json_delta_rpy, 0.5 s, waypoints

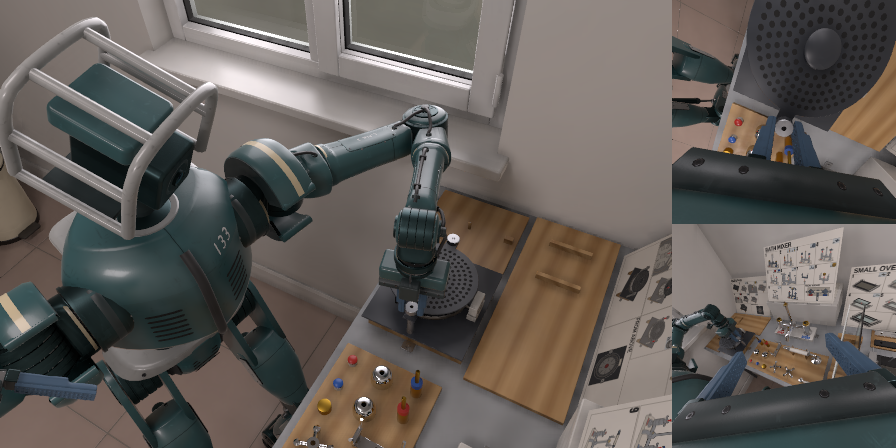R 315 -244 458, 56 68 -47, 73 -67 -10, 110. L 316 286 135, 0 0 -100, 89 46 0, 23. Base. Camera 665 -185 994, -51 45 -74, 71 71 -6

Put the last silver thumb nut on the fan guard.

{"left": {"position": {"x": 0.0, "y": 0.4, "z": -6.5}, "grip": 0.00}}
